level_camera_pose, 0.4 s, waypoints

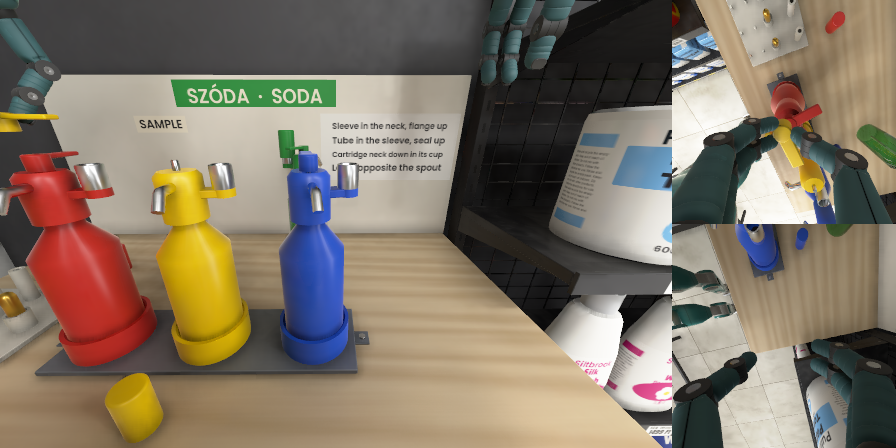R 190 -65 298, -1 100 0, 17 0 99, 59, tips 0 -39 145, 12 38 147, -12 37 147. L -343 -19 270, 0 100 -1, 37 1 93, 12, tips 0 15 145, 12 -14 146, -12 -14 146. Base. Camera 301, 0 37 93, 100 0 0
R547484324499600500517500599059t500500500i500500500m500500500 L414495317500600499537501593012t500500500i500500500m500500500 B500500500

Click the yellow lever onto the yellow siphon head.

R547484325499600500517500599060i500499500 L431493320500600499466501594000t500486494i500510496m500512495
